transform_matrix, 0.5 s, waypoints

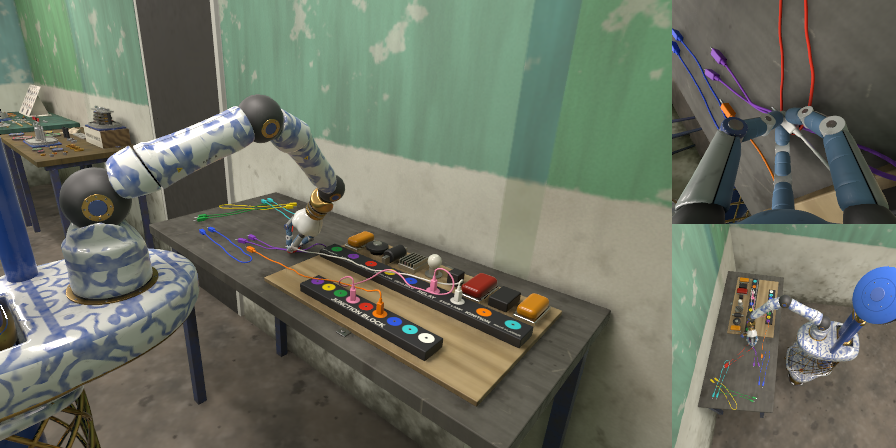R 590 118 23, -10 57 -82, 15 -80 -58, 7, tips 0 -10 146, 12 4 146, -12 5 146. Base. Camera -144 -814 558, 65 66 -37, 71 -70 1
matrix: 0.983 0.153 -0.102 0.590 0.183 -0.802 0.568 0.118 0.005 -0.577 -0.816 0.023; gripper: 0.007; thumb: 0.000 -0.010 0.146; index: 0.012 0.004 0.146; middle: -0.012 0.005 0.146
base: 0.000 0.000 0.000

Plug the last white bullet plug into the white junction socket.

matrix: 0.979 0.184 -0.087 0.591 0.201 -0.802 0.562 0.114 0.033 -0.568 -0.823 0.060; gripper: 0.000; thumb: 0.000 0.001 0.140; index: -0.005 -0.003 0.137; middle: 0.004 -0.003 0.137
